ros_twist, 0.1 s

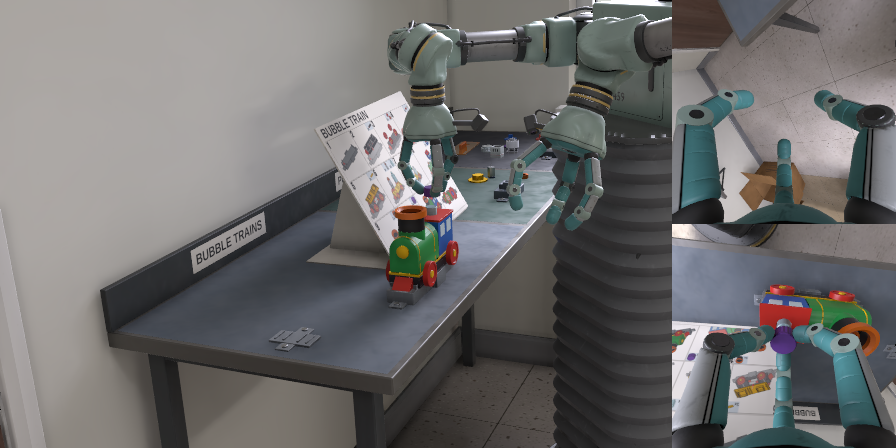R 484 -45 162, -1 0 -100, 94 35 -1, 24, tips 0 -20 146, 17 10 146, -18 10 146. L 457 300 200, 45 8 -89, -62 -69 -37, 73, tips 0 45 147, 39 -22 146, -39 -22 147. Base. Camera 1082 1353 566, -27 -92 -29, -95 31 -7

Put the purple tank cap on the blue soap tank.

right_twist: {linear: {x: -0.001, y: 0.000, z: -0.048}, angular: {x: -0.01, y: 0.03, z: -0.01}}
right_gripper: {position: 0.009}
right_thumb: {thumb_x: 0.000, thumb_y: 0.000, thumb_z: 0.000}
right_index: {index_x: 0.000, index_y: 0.000, index_z: 0.000}
right_middle: {middle_x: 0.000, middle_y: 0.000, middle_z: 0.000}
left_twist: {linear: {x: 0.000, y: 0.000, z: 0.000}, angular: {x: 0.00, y: 0.00, z: 0.00}}
left_gripper: {position: 0.074}
left_thumb: {thumb_x: 0.000, thumb_y: 0.000, thumb_z: 0.000}
left_index: {index_x: 0.000, index_y: 0.000, index_z: 0.000}
left_middle: {middle_x: 0.000, middle_y: 0.000, middle_z: 0.000}
cmd_vel: {linear: {x: 0.000, y: 0.000}, angular: {z: 0.00}}
